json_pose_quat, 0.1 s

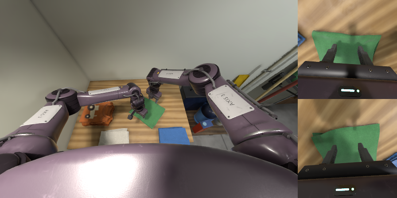R 550 -34 535, -3 2 -100, -61 -79 0, 55. L 421 63 534, 3 -2 -100, 60 80 0, 55. Base. Head 0 58. Camera 126 1 1234, 53 0 -85, 0 -100 0
{"right": {"position": [0.550, -0.034, 0.535], "rotation": [0.007, -0.947, 0.320, 0.017], "gripper": 0.055}, "left": {"position": [0.421, 0.063, 0.534], "rotation": [0.017, 0.319, 0.948, -0.004], "gripper": 0.055}, "base": [0.000, 0.000, 0.000], "head": [0.000, 1.012]}

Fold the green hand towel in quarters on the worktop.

{"right": {"position": [0.551, -0.033, 0.524], "rotation": [0.008, -0.949, 0.315, 0.014]}, "left": {"position": [0.422, 0.063, 0.522], "rotation": [0.016, 0.315, 0.949, -0.005]}}
